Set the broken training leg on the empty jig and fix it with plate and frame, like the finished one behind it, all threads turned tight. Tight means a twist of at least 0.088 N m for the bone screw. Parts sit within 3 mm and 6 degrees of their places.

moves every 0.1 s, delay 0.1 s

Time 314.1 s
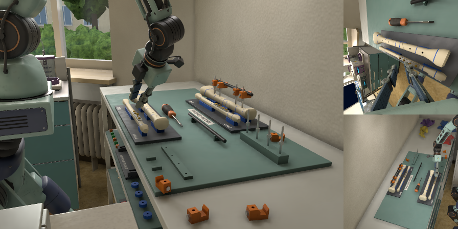C517 R475559482467576557565562455024e453430439

R500501501499460471500
R499501501498459473500
R499502501497459474500
R500502500496457476500
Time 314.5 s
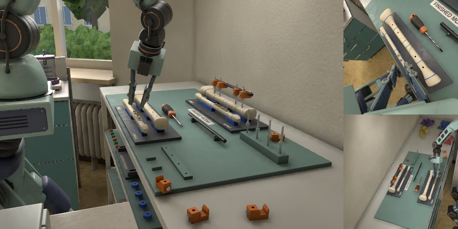C517 R475559482476589539597523508024e443425441

R500502500495456478500
R500502501493455481500
R499503502491455483500
R499503502491457486500
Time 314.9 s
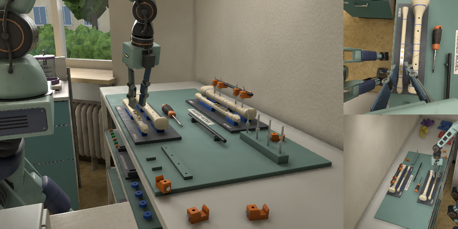C517 R475560482488597520574495567024e435423443

R499504501491462490500
R500505500492471493500
R500505501495481496500
R499503500498491499500
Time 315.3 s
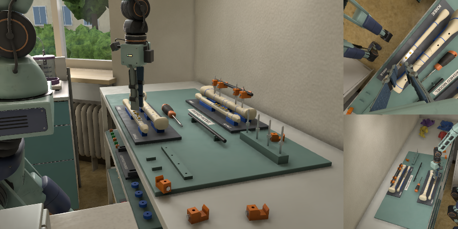C517 R474562483499600503524497597024e433422447

R499501500499498500500
R500500500
hold
hold
